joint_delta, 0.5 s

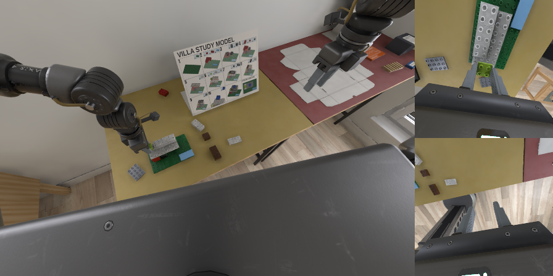R joints 147 59 -130 128 -82 28 -43, 383 -407 314, 0 1 -100, 24 -97 -1, 42. L joints 97 24 -112 129 -70 -7 116, 390 173 102, 0 0 -100, -97 -24 0, 31. Torso joints 750. Camera 112 -13 626, 45 -10 -89, -21 -98 0

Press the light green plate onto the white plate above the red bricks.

L474491489489501466492485
